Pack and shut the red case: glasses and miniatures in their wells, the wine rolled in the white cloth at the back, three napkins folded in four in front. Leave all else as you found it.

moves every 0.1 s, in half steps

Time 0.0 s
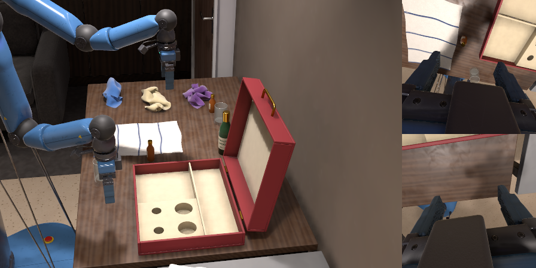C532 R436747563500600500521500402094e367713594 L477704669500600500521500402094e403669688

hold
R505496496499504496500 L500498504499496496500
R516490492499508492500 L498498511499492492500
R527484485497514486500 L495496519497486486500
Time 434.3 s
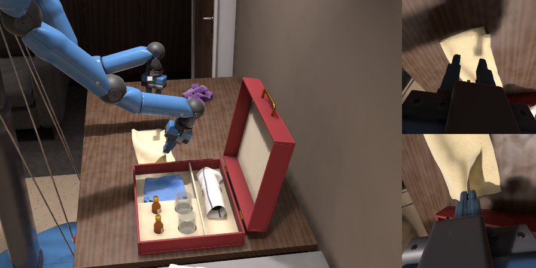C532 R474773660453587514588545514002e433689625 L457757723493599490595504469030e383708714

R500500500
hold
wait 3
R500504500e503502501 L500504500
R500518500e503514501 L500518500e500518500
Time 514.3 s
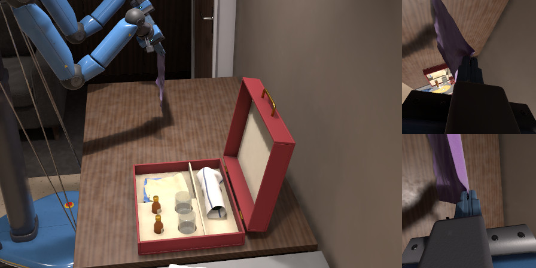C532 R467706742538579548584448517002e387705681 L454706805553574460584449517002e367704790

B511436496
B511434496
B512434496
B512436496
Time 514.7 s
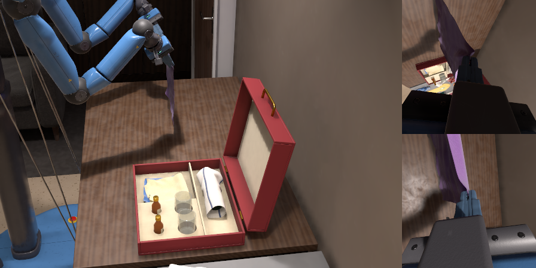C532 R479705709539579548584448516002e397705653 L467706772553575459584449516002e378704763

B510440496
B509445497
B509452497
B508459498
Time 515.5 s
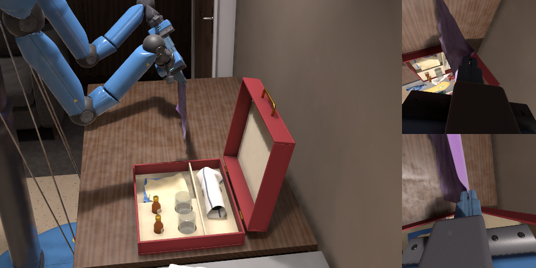C532 R491706676540578548584448515002e409705618 L480706740552575459585449515002e391704728

hold
hold
hold
hold
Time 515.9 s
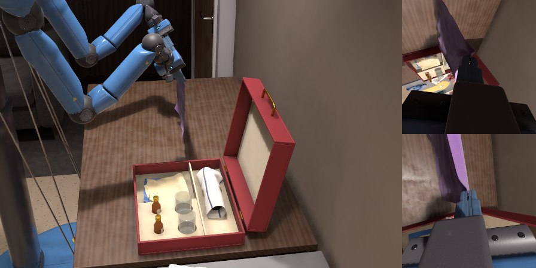C532 R490705678540579547584448515002e409705618 L479706741552574458585449515002e391704728

hold
hold
hold
hold
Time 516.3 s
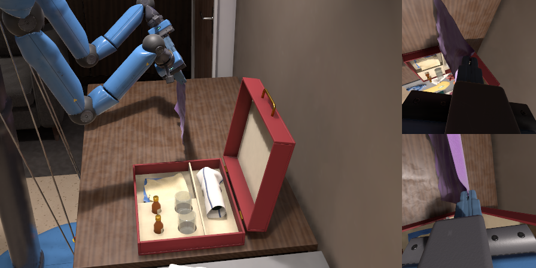C532 R490706676540579547584448515002e409705618 L480706740552575459585449515002e391704728

hold
hold
R499500498
hold
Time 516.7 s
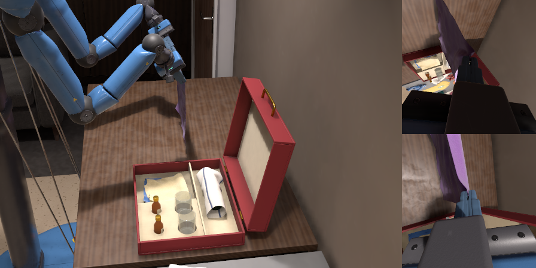C532 R490706677540579547584448515002e409705618 L480706741552574459585449515002e391704728

hold
hold
hold
hold
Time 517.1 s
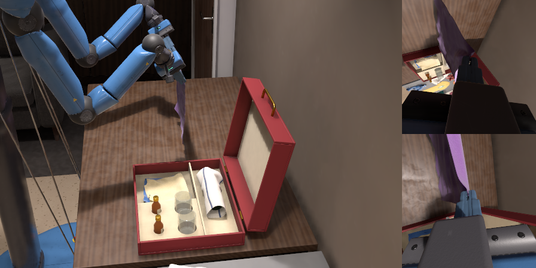C532 R490706677540579547584448515002e409705618 L479706741552575459585449515002e391704728

hold
R501512497501500504500 L502512499501500504500
R503526497500500506500 L504526499505500507500
R500540496502502510500 L502538499508498510500
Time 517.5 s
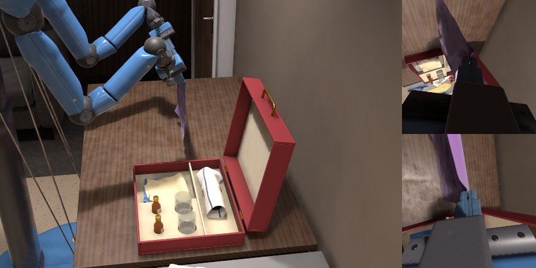C532 R490709677537580548586451515002e409705618 L480710740550577460586452514002e392704728

R494550496502502512500 L499548498509498512500
R487552494500502511500 L490548497506498510500
R477548492499502509500 L478546498505498509500
R467540491498500507500 L466538494505496509500
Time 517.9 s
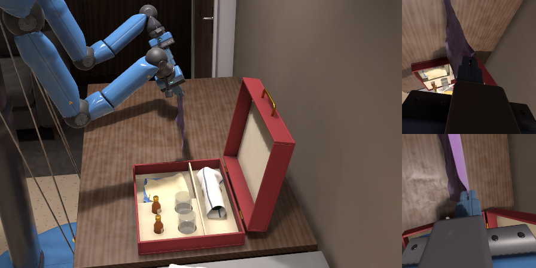C532 R487720675531582548590458513002e405707615 L477720740544582464590458513002e389705725

R458530491498500507500 L458528491505496507500
R451520489 L451518489504498505500
R446512487500500504500 L447512491504500505500
R446510487 L446510489502498506500
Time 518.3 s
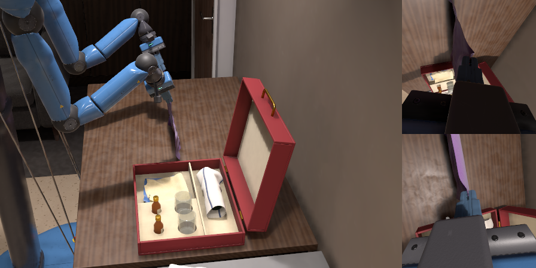C532 R476724673528583548591461513002e397709612 L466724737541585467591461514002e381708721

R446510489500500504500 L446510489502498506500
R446510489498500505500 L446510489504498505500
R446510489498498505500 L447510491507498506500
R446512489500500504500 L445510491507498506500
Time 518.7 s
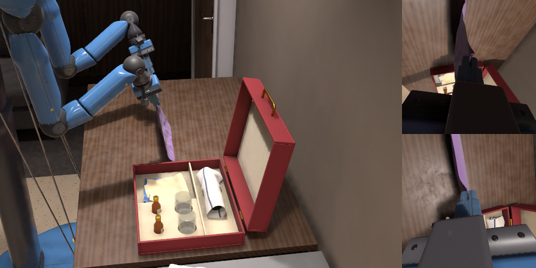C532 R464727671526584547592464514002e388711607 L454727735538588471592464514002e372710715

R446512487500500506500 L446512489505498507500
R447516486498500507500 L448516488505498509500
R448520488498500507500 L449520490504498509500
R451526491498500507500 L451526491501500508500
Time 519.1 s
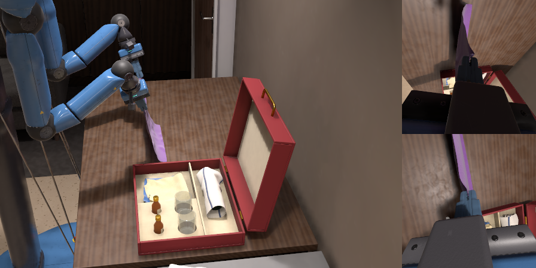C532 R453731668522586546594469514002e379711602 L443731732534591474594469514002e363711710

R455530490497500510500 L453530490499500509500
R455534490497500510500 L456534491499500509500
R455534490499500509500 L456536491499500509500
R458536491499500513500 L456536491499500513500
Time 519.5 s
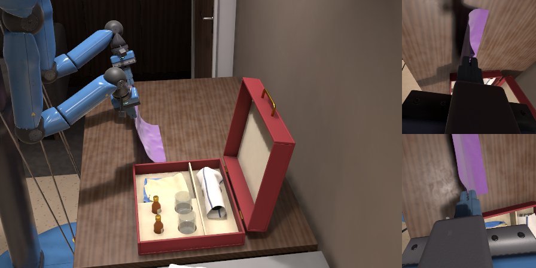C532 R443738666515588545596476514002e371711597 L433738730527592473596476514002e355711705

R460540490498500516500 L458538493498500518500
R462542491496498519500 L461542494497500520500
R462544491495498521500 L463544493497500520500
R462544491495500521500 L463544493497500520500
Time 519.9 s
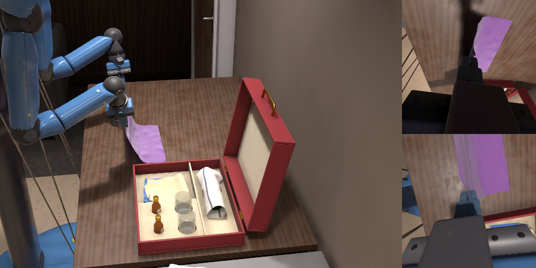C532 R434748664502590543598490515002e368710595 L424748729513595471598491515002e352711703

R462542491497500520500 L463542493497500520500
R471534492498500516500 L472532494499500515500
R481522495498500511500 L480522497500500511500
R490510497 L489510498500500506500
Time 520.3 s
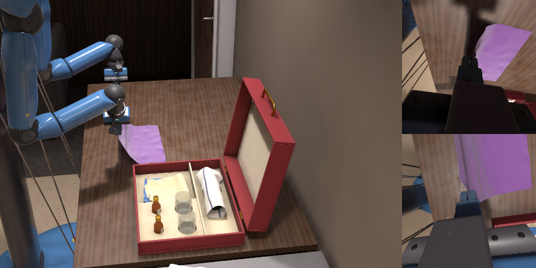C532 R429754663493590542599501515002e367710594 L419754727504595469599501515002e351711702

R497502499499500503500
hold
L501500502
hold
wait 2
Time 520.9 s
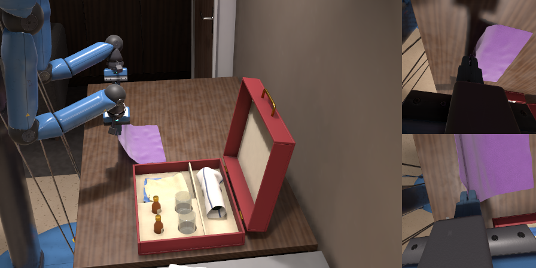C532 R428755663492590542599502515002e367710594 L419754727503595469599502515002e351711702

hold
R504510499499500503500 L501510497499500503500
R509520496498500505500 L505520496500500506500
R520520496497500508500 L518520497499500509500
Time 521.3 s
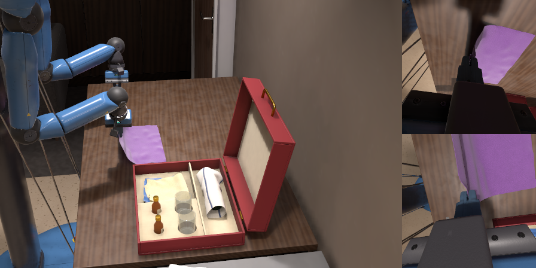C532 R430757663489591541599505515002e368710596 L419757727500595469599505515002e351711703

R533514498495500510500 L530514499497500510500
R545506500495500510500 L539506502498500511500
R548500503495500510500 L546500503500500511500
R549498505494500511500 L549500505500500511500
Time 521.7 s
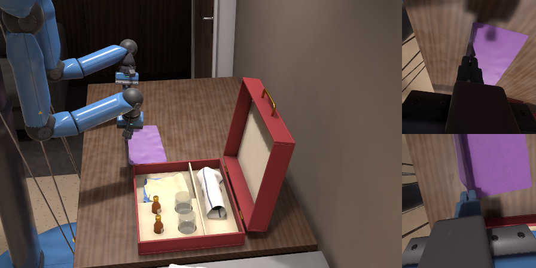C532 R438759663483591539598512515002e378711602 L427759727493595468598512515002e361711709

R548502503494498511500 L546506503500500511500
R548508503493498509500 L545510504500500511500
R547512505493500509500 L543512507500500511500
R547514505494500511500 L543512507500500511500
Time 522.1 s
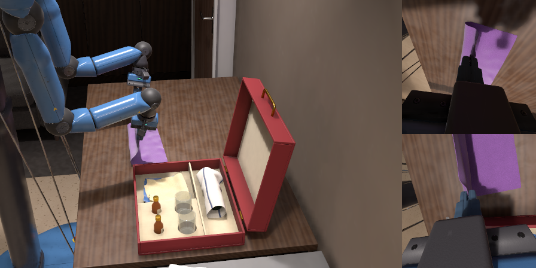C532 R449760664475591534597521515002e391710609 L437761728485593468597521514002e373710714

R546516503494498511500 L543514507501500513500
R546520503494498511500 L541516506499500513500
R545522504494500511500 L541520506499500513500
R541524506492500514500 L539524506499500515500
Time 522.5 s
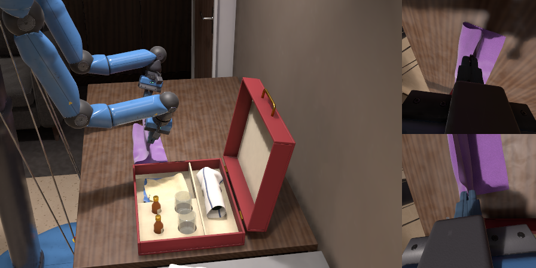C532 R460766665465589530594532514002e406707615 L448765729474590466594532514002e387707719

R539526506493498516500 L535528508500500517500
R538530504494498517500 L535530508500500517500
R536530505493500516500 L534528506499500515500
R527522504494500513500 L527522504501502513500
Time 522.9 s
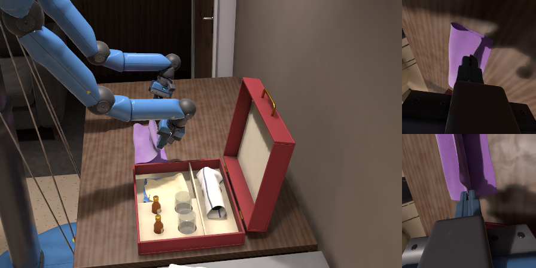C532 R467771667455585526589543514002e423698621 L455771730463587466589543514002e403699724

R518514502497498508500 L517514504501502508500
R508506499497500503500 L505506502501500504500
R499500498498500501500
hold
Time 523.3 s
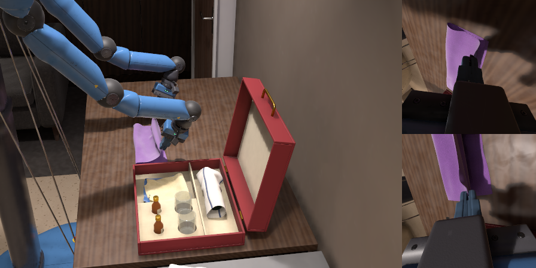C532 R470773667451584524587547513002e431692624 L457773731459585466587547514002e410695726

L500498500500500500500
L500500500
hold
R502502499
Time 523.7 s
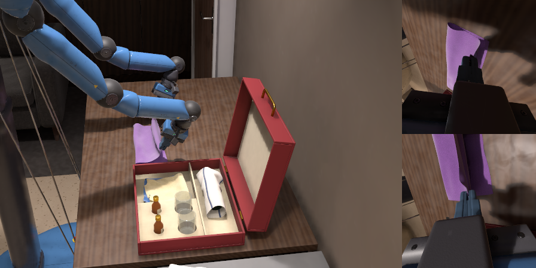C532 R469773667451584524587547514002e430692624 L457773731459585466587547513002e410695726

R499510498e500510500 L500510500e500510500
R499524498e499528498 L500526500e500528500
R499538498e499542498 L498538501e500540500
R502542499e500542500 L501540502e498544501
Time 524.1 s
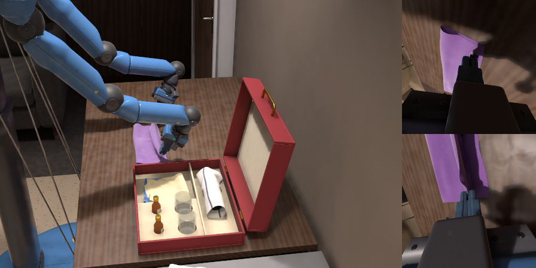C532 R469780667451584524587547514002e431697624 L457780731459585466587547513002e410700726

R502536499e500538500 L501536502e497540499
R500520500e497524499 L500522500e497524499
hold
L498498501
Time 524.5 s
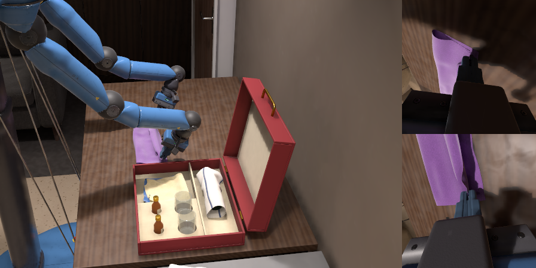C532 R470784667451584524587547513002e430703624 L457784731459585466587547513002e410706726

hold
R499500498
hold
R499494498501500497500 L500494500500500496500
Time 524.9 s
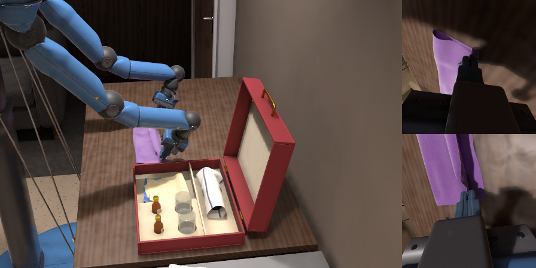C532 R469784667451584524587547514002e430703624 L457783731460585466587547513002e410706726

R496480500503502492500 L496482501501500491500
R489468498505502485500 L487468501502500484500
R480458497507502478500 L480458499505500479500
R473452496508500476500 L473454496504500477500
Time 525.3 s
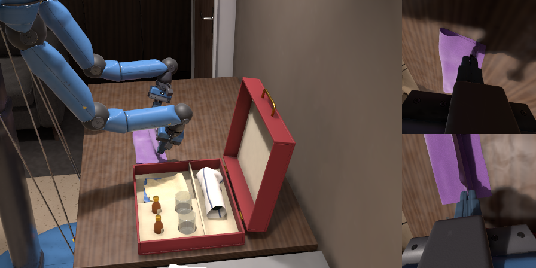C532 R467776667463589529593534514002e418711619 L454776731472590468593534514002e398713723

R467454493506500476500 L470454494503500475500
R465458492504500477500 L466456494503500475500
R463460493503500475500 L463460493505502474500
R460464492504500477500 L458464493504502477500
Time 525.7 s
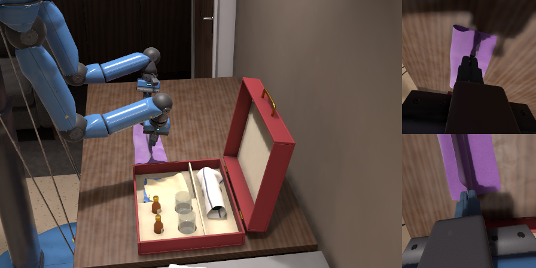C532 R459767665481593532598515514002e401719613 L447767729490595471598515515002e381719717

R455468490503500480500 L453470490504500481500
R451472489502498482500 L451474489502500484500
R448476488502498482500 L449476490502500484500
R448480488502500484500 L449480490502500484500
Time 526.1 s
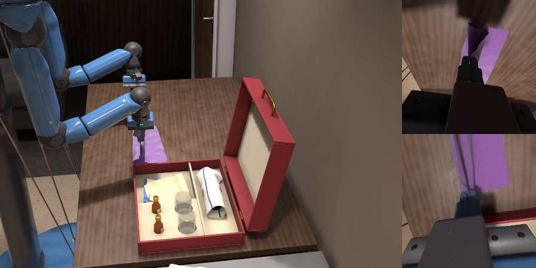C532 R448761662494594533599501515002e385722606 L436761727503596473599501515002e365722711

R446486489502500489500 L446486489501500487500
R444492489501500491500 L444494488501500491500
R444500488502500493500 L444500488502500495500
R446508487 L446508489501500497500
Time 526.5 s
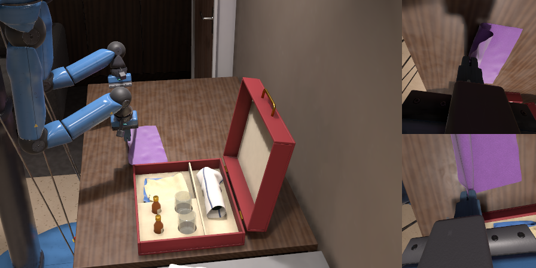C532 R436760660500594535599494515002e372721598 L423760724510596474599494515002e351721703

R448518488 L449518490
R460528490498500507500 L458528493500500506500
R476538494499500513500 L475536497499500513500
R498538501498500516500 L498538501498500518500
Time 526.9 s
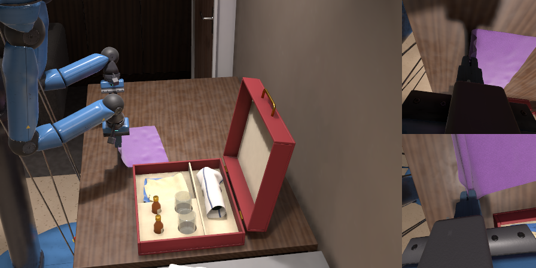C532 R428767658494594534599501515002e366720594 L416766722504596473599501515002e344720699

R524530506496500519500 L524530506498500518500
R542518509496500517500 L540518510498500516500
R551506510497500514500 L552506512497500514500
R550498508497500510500 L549498511498500511500
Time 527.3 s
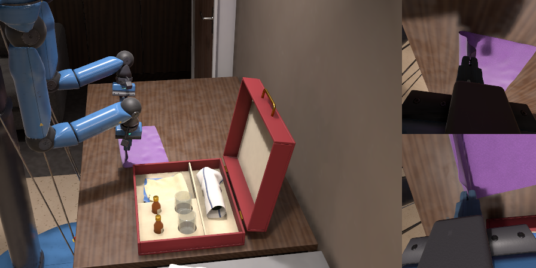C532 R438770660483593532598513515002e377722601 L425770724492595471598512515002e356722706

R539496506498500507500 L537496507499500509500
R521498505500500504500 L524498506
R509498501
L500498500
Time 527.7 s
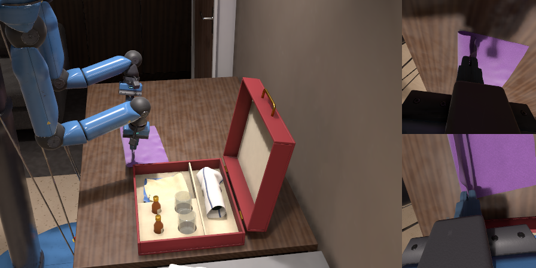C532 R442770661480593532598516515002e383722605 L429770725489595470598516515002e363722710

hold
hold
hold
R509502501499498503500 L508502503501500504500
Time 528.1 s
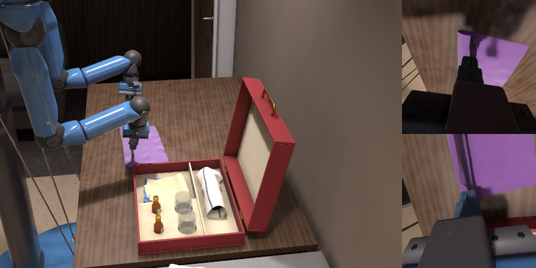C532 R442770661480593532598516515002e383722605 L429770725489595470598516515002e363722710

R520504503500496504500 L517504504500498506500
R532506505498494507500 L526506505500494506500
R537506507499494509500 L530506506501492508500
R540506508499492509500 L533506507501492508500
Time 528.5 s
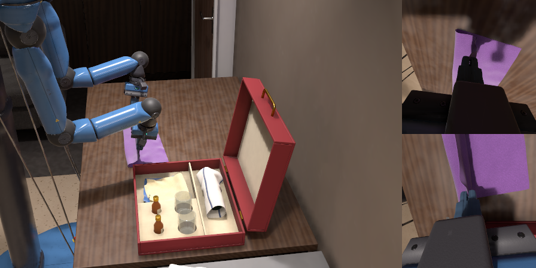C532 R448771662475592531596520519002e392721609 L434771726486594470596520519002e369721712

R542508507499492509500 L533508507499494509500
R539510506500494511500 L530512506500494511500
R536514505500496511500 L530514506501494513500
R536518505499496513500 L528516506499496513500
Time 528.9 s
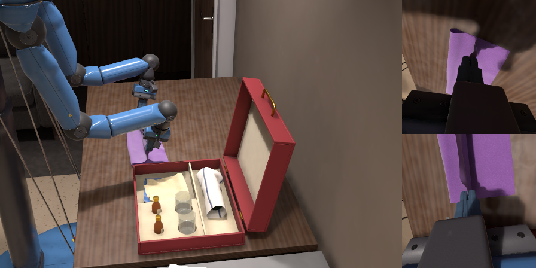C532 R457774664466589530593528523002e404718614 L441773727479593469593528523002e379720716

R534520506497498514500 L526520505497496514500
R533522507497498514500 L526524505497496514500
R532524505499498515500 L527524504497498514500
R529526504498498516500 L527524504498498516500
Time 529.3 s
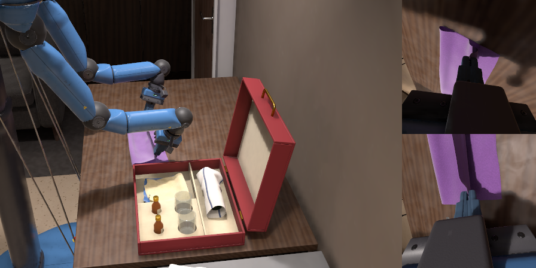C532 R464779665454584528588540525002e419711619 L447779728470589466589539524002e391716720

R527526503498500516500 L526524505496498517500
R522520502497500514500 L519520504496498512500
R513514501497500510500 L512514504499500509500
R504506500 L505508502500500504500
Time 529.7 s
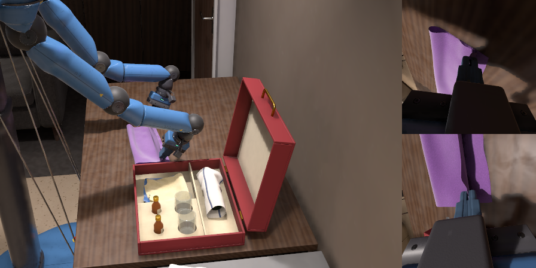C532 R469784666445579526583550524002e435699625 L452784729460584463583550524002e403710724

hold
hold
R497500499
hold
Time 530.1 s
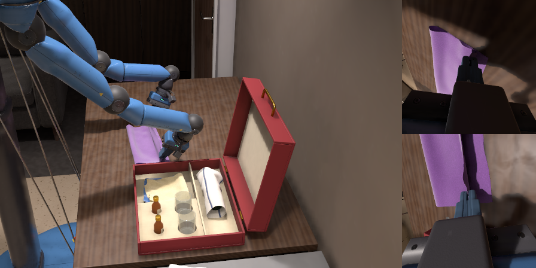C532 R469784666446580526584549524002e435699625 L452783729461584463583549524002e403710724

hold
hold
hold
hold
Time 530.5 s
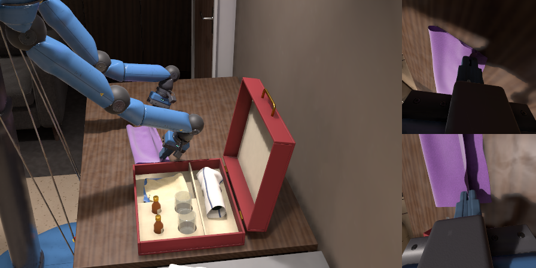C532 R469784666446580526584549524002e436699625 L452784729461584463583549524002e403710724

L498498501
hold
hold
hold
R506506500499498496500 L505506502501500497500
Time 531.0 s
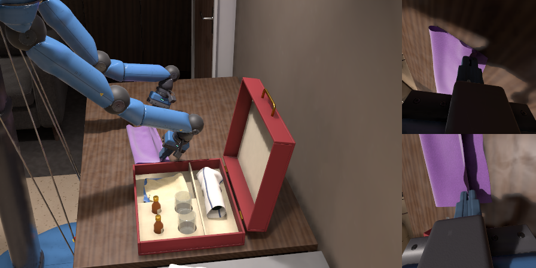C532 R469784666446580526584549524002e436699625 L452784729461584463584549524002e403710724

R511512502497498493500 L511512502502500493500
R510508503498498494500 L510508503
hold
hold
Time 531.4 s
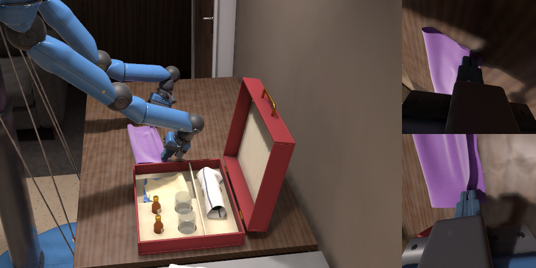C532 R471785667448582525585547525002e438696626 L454785730463586463585547525002e404710725

L500500500
hold
R499498498500500500512 L500500500500500500512
hold
R500500500
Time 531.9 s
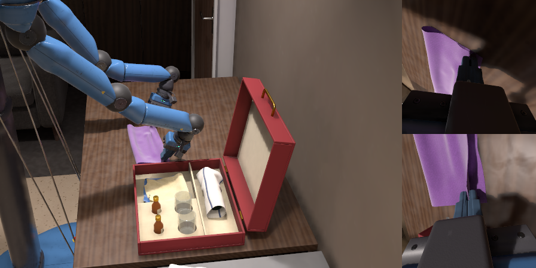C532 R471785666448582525585547525011e437697626 L454785730464586463585547525002e404710725

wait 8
R498500501
hold
hold
R500500500
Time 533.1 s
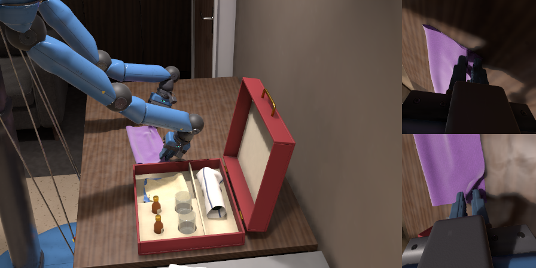C532 R470785667448582525585547525014e437697626 L454785730463586463585547525014e404710725

R502500499
R509500501500500494500 L508500503502500495500
R520500503499498487500 L519500505504502488500
R527496504497498482500 L526494507506502483500
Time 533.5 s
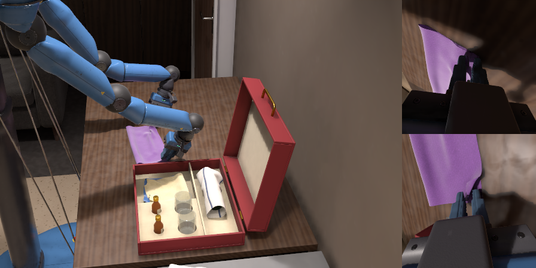C532 R473786667451584524587543525014e436698626 L456785730467588465587543525014e403710725

R534488504496498478500 L529488508507502480500
R525480503496498478500 L525480510508502482500
R519472504496498478500 L519472510509502484500
R510470505495500481500 L511468511509504486500
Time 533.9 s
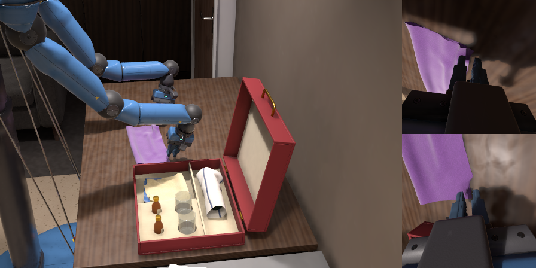C532 R479782668466592521592529525014e429704625 L461781732479593471592529526014e399712723

R502466506496500484500 L504466511508504486500
R498464505496500484500 L502466512508504486500
R495464504496502484500 L502464512508504488500
R495464504496502484500 L501464513506504489500
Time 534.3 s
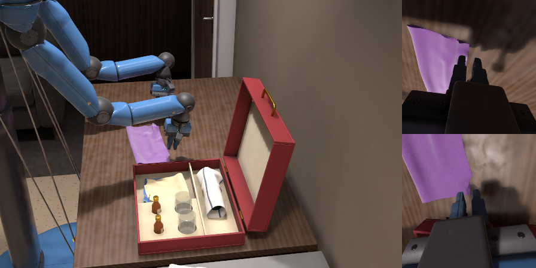C532 R479774669478596518596517524014e420709623 L462774735488597477595518524014e394715721

R498466505497502486500 L502464512506504487500
R498472505498500488500 L501472508506502489500
R497480503497500493500 L500480506504502494500
R498490501499500496500
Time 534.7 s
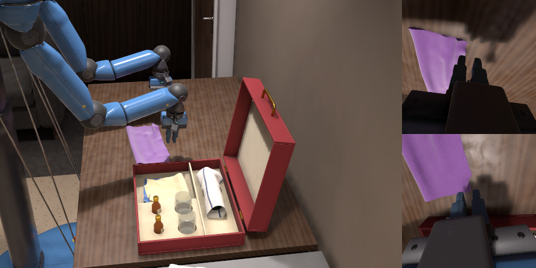C532 R478767670487598516597509523014e416712622 L462767737495598482597509522014e391716720

R500498500 L501498502502500499500
hold
hold
R494504500497504499500 L499498503499508498500
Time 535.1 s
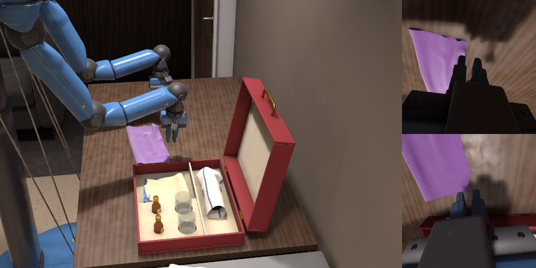C532 R478767670488598516597509523014e415712622 L463767737495598482597508523014e391716720

R489508500495510498500 L498496505500516496503
R484512502495512498500 L497494510504522494500
R480514504495514498500 L498494511505526492505
R477518501492516497500 L499494513505528492500
